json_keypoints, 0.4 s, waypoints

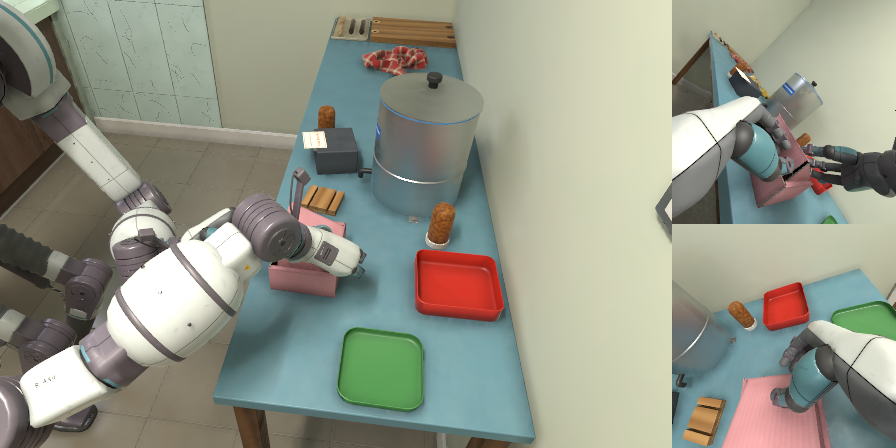R 866 -39 92, -9 72 -68, 90 -24 -37, 43, tips 23 27 153, 29 90 154, 6 90 154. L 730 -44 93, 98 -16 -10, -17 -98 -11, 15, tips 22 -40 153, 29 -74 155, 6 -77 155. Base. Camera 916 -686 759, -6 73 -68, 99 11 4
{"right": {"points": [876.2, -125.5, 174.0, 837.4, -31.2, 103.5, 893.6, -45.9, 80.5], "thumb": [23.4, 27.5, 153.0], "index": [29.5, 90.4, 154.5], "middle": [6.0, 90.3, 154.3]}, "left": {"points": [612.6, -24.4, 105.6, 727.3, -61.0, 91.1, 733.4, -26.4, 95.0], "thumb": [21.8, -39.8, 153.2], "index": [29.4, -74.1, 154.6], "middle": [5.6, -77.0, 154.9]}, "base": [0.0, 0.0, 0.000]}

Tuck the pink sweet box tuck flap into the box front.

{"right": {"points": [867.3, -123.2, 169.5, 830.8, -28.7, 96.6, 894.2, -45.2, 75.9], "thumb": [15.9, 21.5, 153.0], "index": [29.4, 90.3, 154.5], "middle": [6.1, 90.3, 154.3]}, "left": {"points": [585.2, 1.1, 114.4, 698.8, -38.4, 95.6, 706.4, 2.6, 102.4], "thumb": [21.8, -37.3, 153.2], "index": [30.3, -82.5, 155.7], "middle": [5.7, -79.2, 154.7]}, "base": [-0.1, 0.0, 0.000]}
